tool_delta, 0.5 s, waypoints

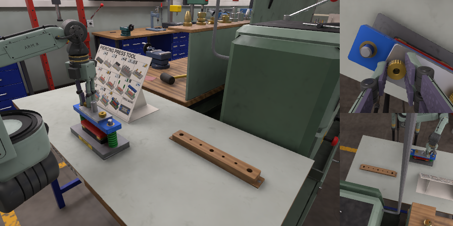R -304 340 723, 0 100 0, 96 0 -27, 23. Base. Camera 485, 1 47 88, 100 -2 0

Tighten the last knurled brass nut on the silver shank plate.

R500500500500500556477
